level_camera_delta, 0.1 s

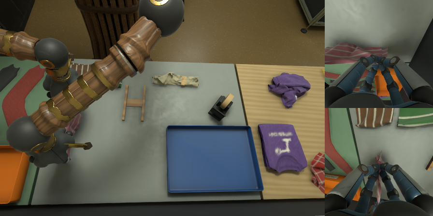R -333 683 301, -20 98 -6, 70 10 -71, 2, tips 0 -10 180, 13 2 182, 1 12 180, -10 -2 183. L -333 683 92, -21 98 0, 69 15 -71, 1, tips 0 8 179, 11 0 181, -3 -12 182, -13 -4 181. Base. Camera 800, 6 93 37, 100 -7 0

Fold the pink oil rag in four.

R513506499500500504498t500528481i459497469m499461471r543502468 L513507499500500504499t500475483i460500470m503541468r539504472 B500500500
